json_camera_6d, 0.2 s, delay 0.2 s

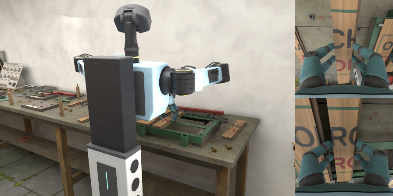R 121 114 1398, 10 97 21, 83 4 -56, 55, tips 19 -35 131, 19 37 131, -19 37 131, -19 -35 131. L -83 -29 1573, 4 97 26, 84 11 -53, 38, tips 19 27 130, 19 -28 131, -19 -28 131, -19 27 131. Base. Camera 1357, -4 -97 -25
{"right": {"position": [0.121, 0.114, 1.398], "rotation": [0.549, -0.234, 0.803, 0.830, 0.039, -0.556], "gripper": 0.055, "thumb": [0.019, -0.035, 0.131], "index": [0.019, 0.037, 0.131], "middle": [-0.019, 0.037, 0.131], "ring": [-0.019, -0.035, 0.131]}, "left": {"position": [-0.083, -0.029, 1.573], "rotation": [0.544, -0.233, 0.806, 0.838, 0.110, -0.534], "gripper": 0.038, "thumb": [0.019, 0.027, 0.130], "index": [0.019, -0.028, 0.131], "middle": [-0.019, -0.028, 0.131], "ring": [-0.019, 0.027, 0.131]}, "base": [0.000, 0.000, 0.000]}

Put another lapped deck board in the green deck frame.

{"right": {"position": [0.122, 0.104, 1.395], "rotation": [0.549, -0.230, 0.803, 0.833, 0.232, -0.503], "gripper": 0.056, "thumb": [0.019, -0.035, 0.131], "index": [0.019, 0.036, 0.131], "middle": [-0.019, 0.036, 0.131], "ring": [-0.019, -0.037, 0.131]}, "left": {"position": [-0.083, -0.029, 1.573], "rotation": [0.544, -0.233, 0.806, 0.838, 0.109, -0.534], "gripper": 0.024, "thumb": [0.019, 0.015, 0.127], "index": [0.019, -0.008, 0.125], "middle": [-0.019, -0.008, 0.125], "ring": [-0.019, 0.007, 0.125]}, "base": [0.000, 0.000, 0.000]}
